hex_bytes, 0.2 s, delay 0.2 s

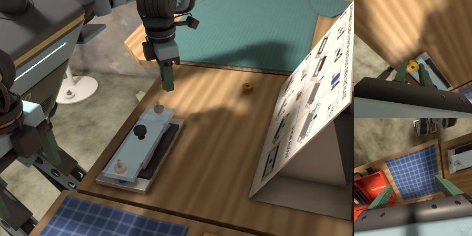R -276 443 448, 0 100 0, 43 0 90, 110. L -73 528 850, 0 100 0, 30 0 -95, 29. Camera 635, -6 60 80, 100 9 0

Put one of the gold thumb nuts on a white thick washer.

80080080080080080000076183585E803800661C68
